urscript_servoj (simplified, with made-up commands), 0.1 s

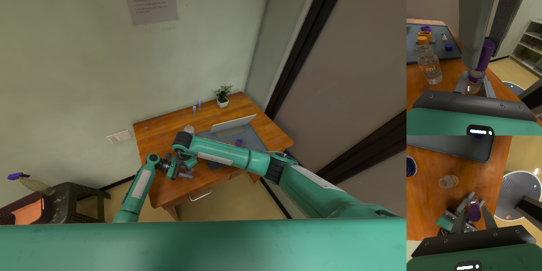R joints 46 7 -75 92 -134 97 127, 465 70 95, 0 -1 -100, -78 -63 1, 39. L joints 7 8 -10 77 79 -89 81, 464 58 21, -17 -93 -33, -98 18 -1, 31. Torso joints 725. Base. Head -1 52. Camera 130 -1 776, 62 -1 -79, -2 -100 0
right: servoj([0.7962, 0.1306, -1.3163, 1.6037, -2.3389, 1.6942, 2.2153])
right: rq_move(165)
left: servoj([0.1184, 0.1361, -0.1816, 1.3442, 1.3860, -1.5601, 1.4213])
left: rq_move(184)
set_torso([0.725])
set_base([0.000, 0.000, 0.0000])
set_head([-0.0187, 0.9033])

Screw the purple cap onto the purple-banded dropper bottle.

right: servoj([0.8575, 0.1447, -1.3901, 1.6031, -2.2778, 1.6447, 1.8846])
left: servoj([0.1183, 0.1355, -0.1817, 1.3426, 1.3858, -1.5592, 1.4188])
left: rq_move(195)
set_base([0.000, 0.000, 0.0002])
